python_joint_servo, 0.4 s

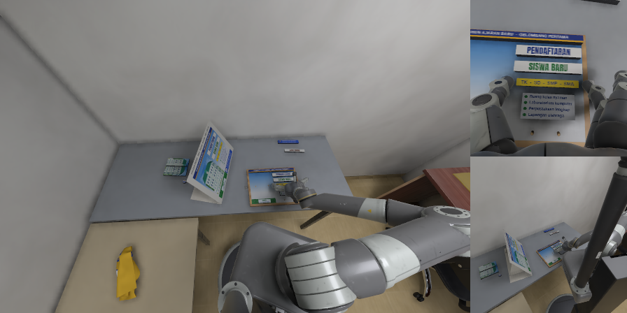R joints 60 85 41 130 18 -47 17, 521 25 38, 57 24 -79, 38 -92 0, 136, tips 0 -81 176, 30 121 160, 0 78 178, -30 122 160. Torso joints 982. Base. Camera 7 180 989, 53 19 -83, 33 -94 0
arm.servo_j([1.047, 1.490, 0.723, 2.264, 0.319, -0.825, 0.290])
arm.gripper.move(0.136)
arm.move_thumb(0.000, -0.081, 0.176)
arm.move_index(0.030, 0.121, 0.160)
arm.move_middle(0.000, 0.078, 0.178)
arm.move_ring(-0.030, 0.122, 0.160)
torso.move(0.982)
base.move(0.000, 0.000, 0.000)

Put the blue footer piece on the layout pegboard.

arm.servo_j([0.995, 1.398, 0.778, 2.251, 0.411, -0.768, 0.287])
arm.gripper.move(0.152)
arm.move_thumb(0.000, -0.092, 0.176)
arm.move_index(0.030, 0.124, 0.157)
arm.move_middle(0.000, 0.091, 0.178)
arm.move_ring(-0.030, 0.124, 0.157)
torso.move(0.981)
